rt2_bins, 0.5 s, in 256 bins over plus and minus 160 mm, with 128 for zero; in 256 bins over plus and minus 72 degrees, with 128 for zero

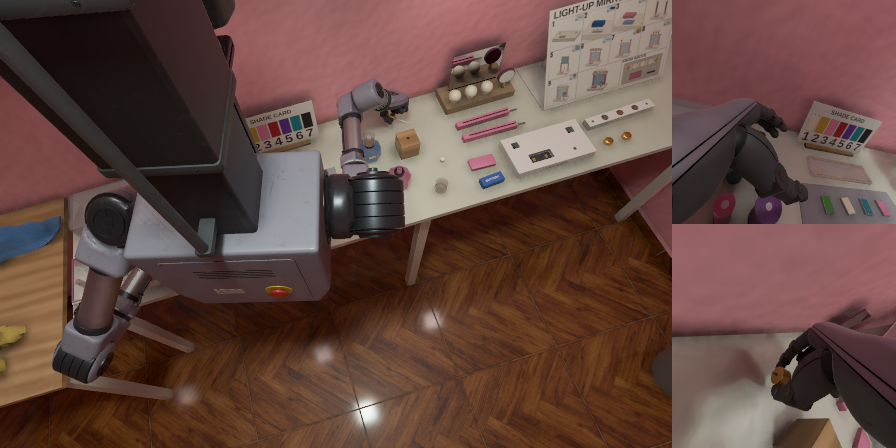R 605 -301 47, -8 -13 -99, 82 -58 1, 8, tips 14 30 124, 22 62 125, 5 44 66, -12 41 58, -27 38 53. L 319 252 142, 41 -71 -57, -87 -50 0, 80, tips 15 1 124, 25 -94 126, 5 -95 125, -11 -40 66, -27 -38 60. Base. Camera -303 -213 1148, 43 8 -90, 0 -100 -9

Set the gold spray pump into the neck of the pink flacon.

0 92 126 187 160 123 139 255 129 128 128 128 128 128 128 129 126 128 130 126 128 129 126 128 128 128 128 128 128 41 128 128 128 128 128 128 128 128 128 128 128 128 128 128 128 128 128 128
